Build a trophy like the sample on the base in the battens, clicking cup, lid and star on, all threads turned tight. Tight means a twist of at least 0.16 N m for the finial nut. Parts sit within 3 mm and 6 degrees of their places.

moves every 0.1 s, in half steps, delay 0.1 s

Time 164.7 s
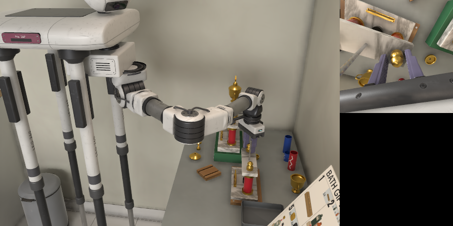C526 R575674530500600500462500593027e511611465

hold
hold
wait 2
R500500500500546500500e503506501
R500500500500592500500
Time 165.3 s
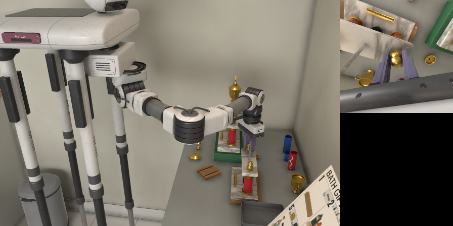C526 R575674530500600500466500594024e511612465

R499500498500606500500
R501500497500606500500
R501500497500608500500
R501500497500608500500e502504499
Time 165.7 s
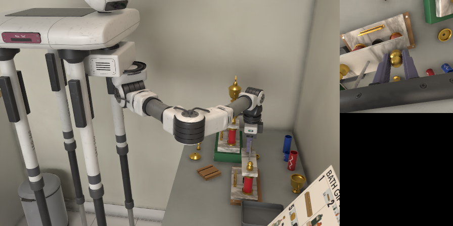C526 R575674530500600500544500590024e511611465

R501500497500608500500
R499500498500608500500
R499500498500608500500
R499500498500608500500e499504498
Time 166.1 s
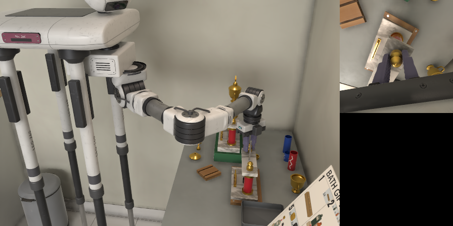C526 R575674530500600500592500539024e511612465

R499500498500608500500
R499500498500608500500
R499500498499608498500
R499500498499608498500
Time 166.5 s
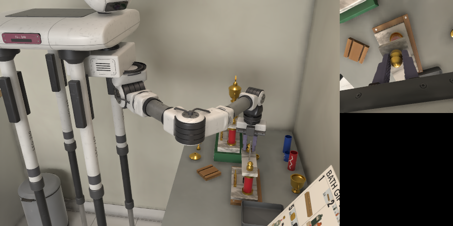C526 R575674530499600500587501450024e511612465

R499500498500608500500
R499500498500608500500
R499500498500608500500
R499500498500608500500
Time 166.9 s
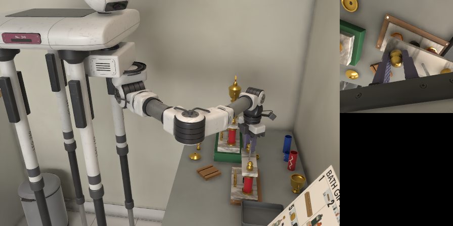C526 R575674530500600500523500403024e511611465

R499500498500608500500
R499500498500608500500
R499500498500608500500
R499500498500608500500
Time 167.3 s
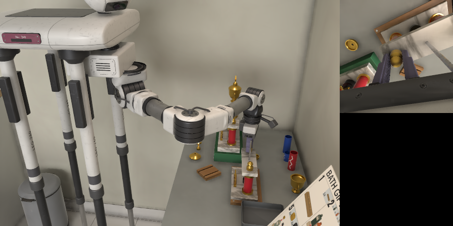C526 R575674530500600500445500417024e511611465

R499500498500608500500
R499500498500606500500
R500500500500606500500
R500500500500600500511
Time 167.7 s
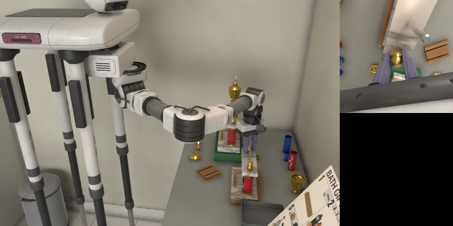C526 R575674530500600500402500482024e511610465

R500500500500564500500
hold
hold
hold
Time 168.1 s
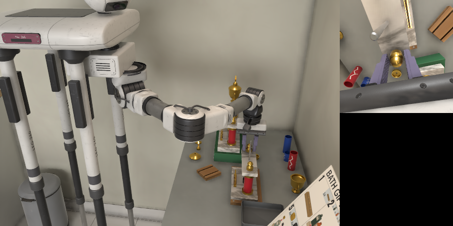C526 R575674530500600500402500521035e511610465

hold
R500500500500456500500
R500500500500410500500
R500500500500392500500
